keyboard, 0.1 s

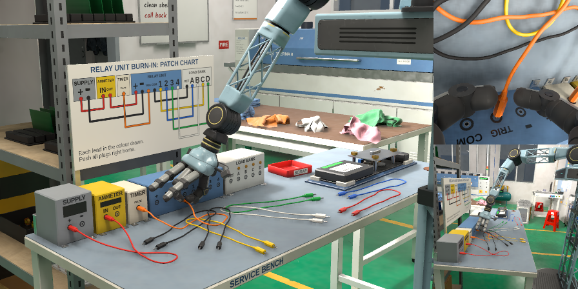R -109 530 1661, -46 88 -12, -53 -38 -76, 16, tips 0 -21 158, 30 124 157, 0 19 160, -30 125 157. Base. Camera 571, 0 21 98, 100 1 0

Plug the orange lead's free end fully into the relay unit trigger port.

> x6 thumb 0 2 0 middle 0 -3 0
